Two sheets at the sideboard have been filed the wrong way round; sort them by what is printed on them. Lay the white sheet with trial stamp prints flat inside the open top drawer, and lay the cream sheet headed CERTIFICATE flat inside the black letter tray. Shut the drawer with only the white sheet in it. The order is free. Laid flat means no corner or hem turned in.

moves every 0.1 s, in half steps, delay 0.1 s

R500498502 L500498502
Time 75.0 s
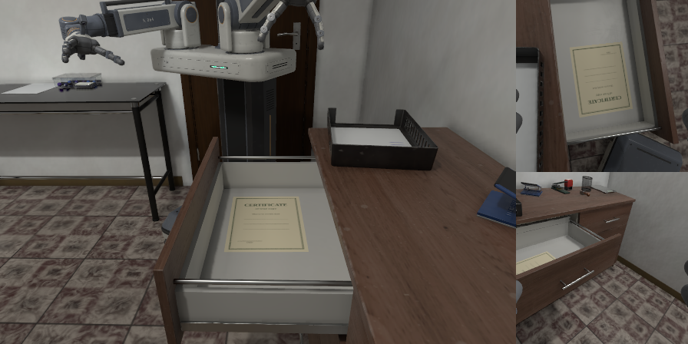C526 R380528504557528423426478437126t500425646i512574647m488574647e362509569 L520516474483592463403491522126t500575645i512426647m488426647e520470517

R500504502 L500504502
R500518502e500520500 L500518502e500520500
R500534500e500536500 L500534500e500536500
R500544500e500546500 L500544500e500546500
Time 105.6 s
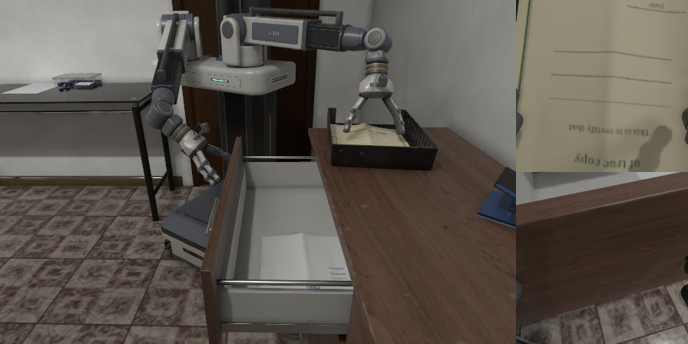C526 R473606479574564480474500403126t500425645i512574647m488574647e426559515 L581576477494591459401500514126t500575646i512426647m488426647e565519518

R597498501 L500428502
R597498501 L498414500
R598498501 L497410497
R597498499 L495414497
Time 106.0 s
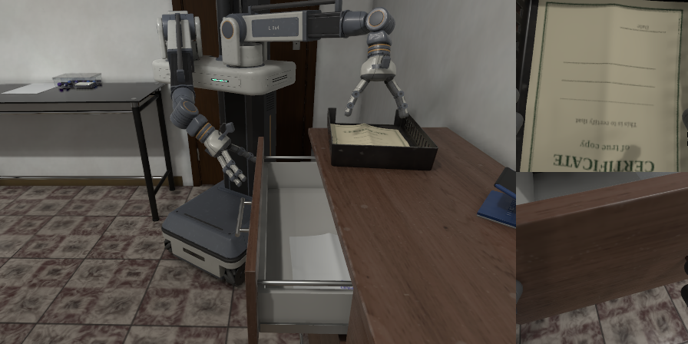C526 R491606478574564480474500403126t500425646i512574647m488574647e441559514 L580562477494591459401500514126t500575645i512426647m488426647e565507518

R597498499 L495422495
R597498501t500499500 L497438495
R597498501 L497456497
R592498502 L498476500
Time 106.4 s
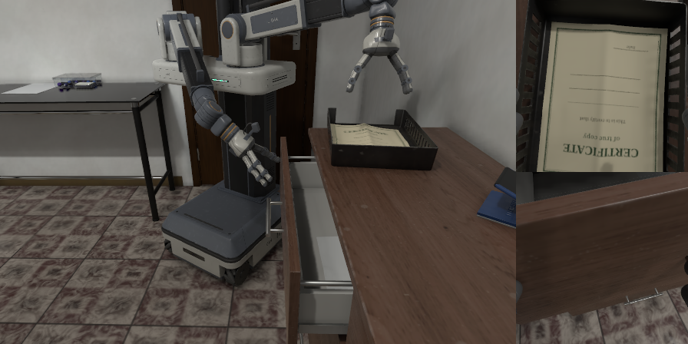C526 R509606478574564480474500403126t500425646i512574647m488574647e457559513 L580546476494591460401500514126t500575645i512426647m488426647e565495517

R586498502
R574498502t500498499
R561498503
R547498503
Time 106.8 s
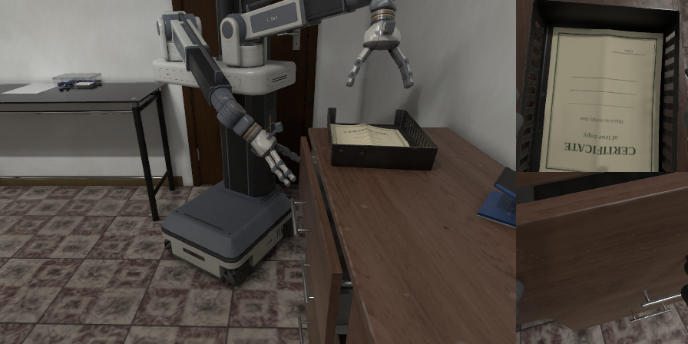C526 R525606477574564480474500404126t500426646i512574647m488574647e471559512 L579544475494591460401500514126t500575645i512426647m488426647e565492517

R540498504t500497499
R536498503
R534498502t500497498
R524498504
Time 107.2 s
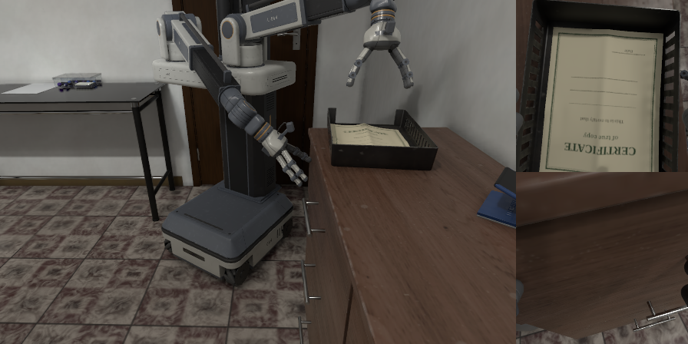C526 R533606477574564480474500404126t500426646i512574647m488574647e477560511 L579544475494591459401500514126t500575645i512426647m488426647e565492517

hold
hold
hold
hold
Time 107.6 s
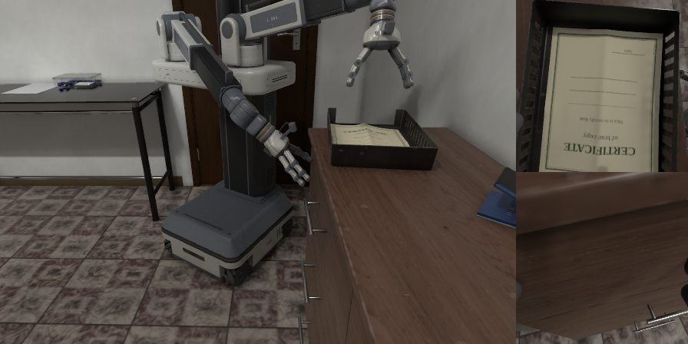C526 R534606477574564481475499403126t500425645i512574647m488574647e478560510 L579544475494591460401500514126t500575645i512426647m488426647e565492517

hold
hold
L503498505
Rt500497500
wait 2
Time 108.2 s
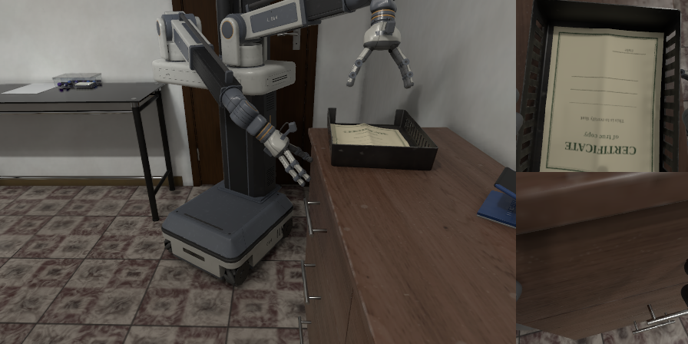C526 R533606476574564481476499403126t500425646i512574647m488574647e478559510 L580544476494591459401500514126t500575645i512426647m488426647e565492517

hold
R523498508
R525498506
hold
R525498508t500498498
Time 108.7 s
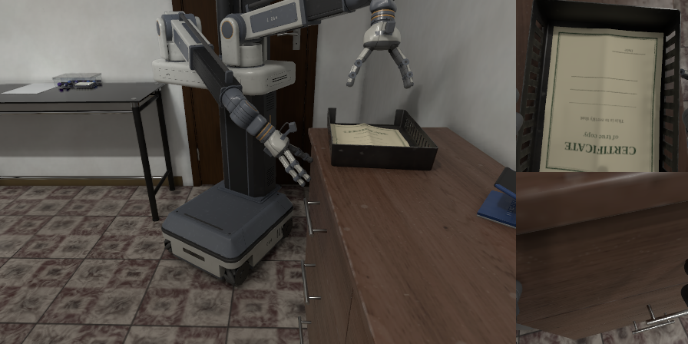C526 R534606476574564481476499403126t500425646i512574647m488574647e478559510 L580544476494591460401500514126t500575645i512426647m488426647e565492517

hold
hold
R508498508
R490498508
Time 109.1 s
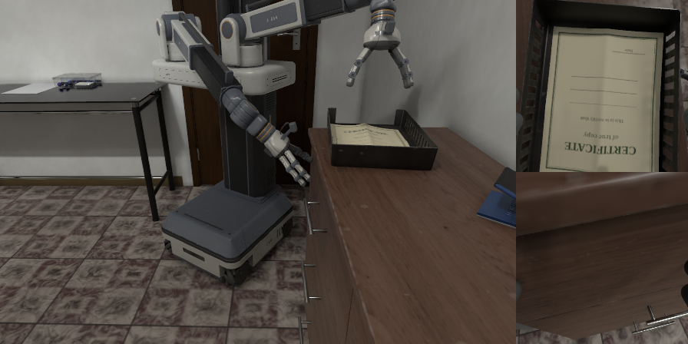C526 R534606476575564482477499403126t500425645i512574647m488574647e478559509 L580544476494591460401500514126t500575645i512426647m488426647e565492517

R459494508
R426488507
R408476504t500501501 L498496501
R406468504
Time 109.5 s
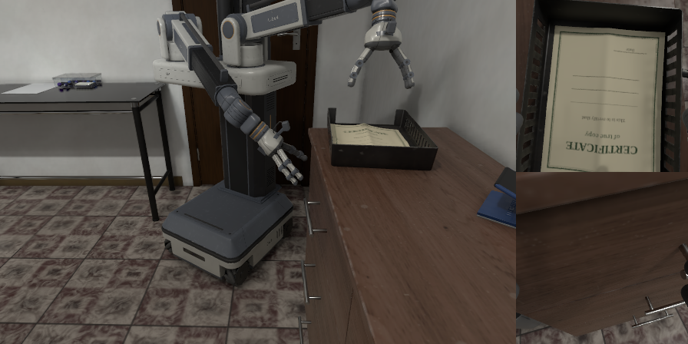C526 R526605478574564479473500404126t500423644i512574647m488574647e471559512 L580544476494591459401500514126t500575645i512426647m488426647e565492517

R413462503t500502501
R423460504
R442464502 L498498501
R461474501
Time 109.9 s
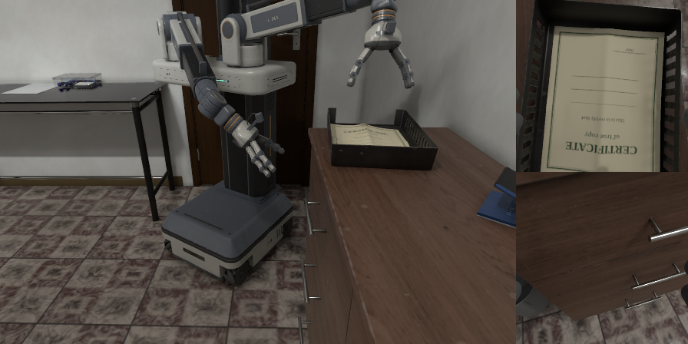C526 R508598478574564478472500404126t500425645i512574647m488574647e456552515 L580544476494591459401500514126t500575645i512426647m488426647e565492517

R481486502
hold
hold
R500498500
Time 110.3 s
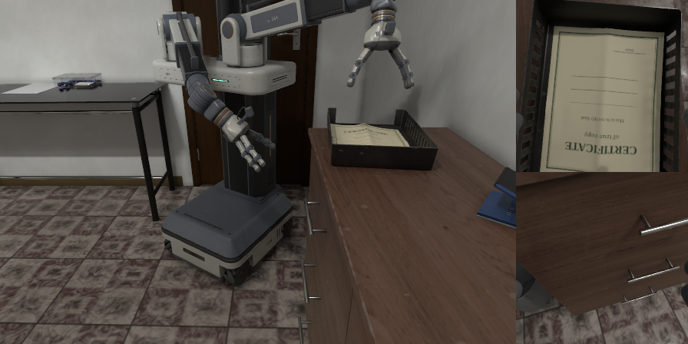C526 R503595478574564478472500404126t500425645i512574647m488574647e451549515 L580544476494591459401500514126t500575645i512426647m488426647e565493517

hold
R498498501
hold
hold
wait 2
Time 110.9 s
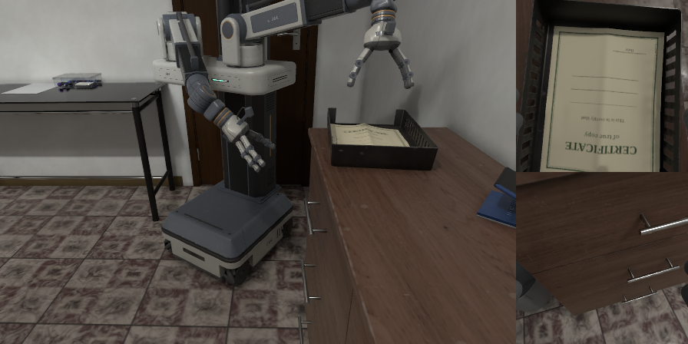C526 R503595478574564478472500404126t500425645i512574647m488574647e451549515 L580544476494591459401500514126t500575645i512426647m488426647e565493517

hold
hold
hold
hold
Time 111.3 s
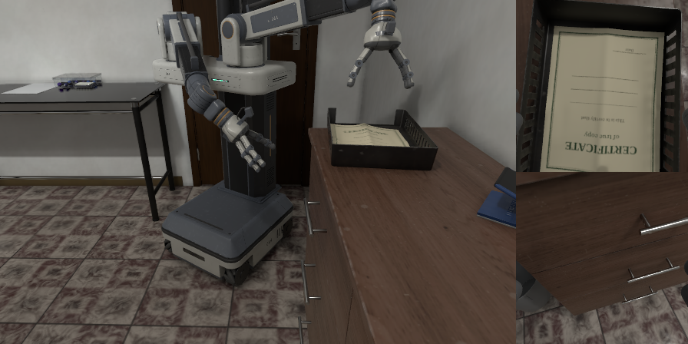C526 R503595478574564478472500404126t500425645i512574647m488574647e451550515 L580544476494591459401500514126t500575645i512426647m488426647e565493517

hold
hold
hold
hold
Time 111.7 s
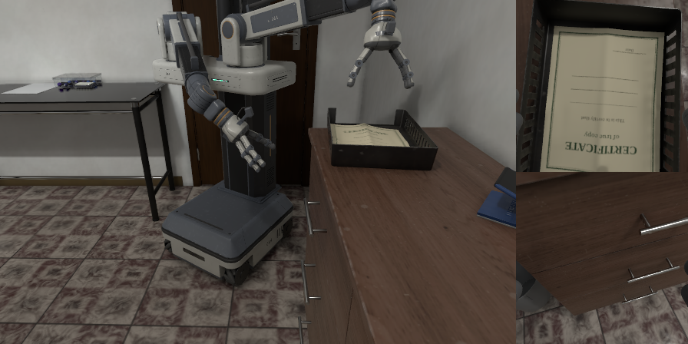C526 R503595478574564478472500404126t500425645i512574647m488574647e451550515 L580544476494591459401500514126t500575645i512426647m488426647e565493517

done
